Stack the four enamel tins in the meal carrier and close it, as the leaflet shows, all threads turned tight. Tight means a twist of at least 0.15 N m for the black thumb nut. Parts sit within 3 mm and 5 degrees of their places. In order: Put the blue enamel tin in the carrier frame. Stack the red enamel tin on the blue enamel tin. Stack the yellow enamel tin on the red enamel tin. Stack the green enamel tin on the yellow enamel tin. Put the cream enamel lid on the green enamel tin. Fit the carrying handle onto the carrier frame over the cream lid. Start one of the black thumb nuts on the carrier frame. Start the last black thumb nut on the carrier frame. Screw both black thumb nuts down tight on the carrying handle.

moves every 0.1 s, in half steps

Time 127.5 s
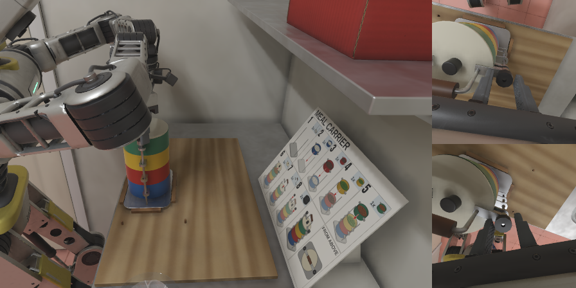C531 R457589413500600500572500431034e468539342 L454589454500600500482500598034e416542515

R500500500500480500500e500500500 L500500500500480500500
R502500499500564500500 L500500500500564500500
R502500499500606500500 L500500500498606501500
R502500499500614500500e490474498 L500500500500614500500e503514501
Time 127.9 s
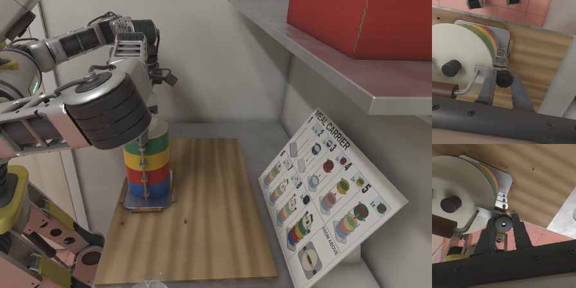C531 R457589413500600500563500422026e467538342 L454589454500600500496500600024e417544515

R502500499500616500500 L500500500500614500500
R502500499500616500500 L500500500500614500500
R502500499500616500500 L500500500500612500500
R504500498500616500500 L501500502500612500500e503514501
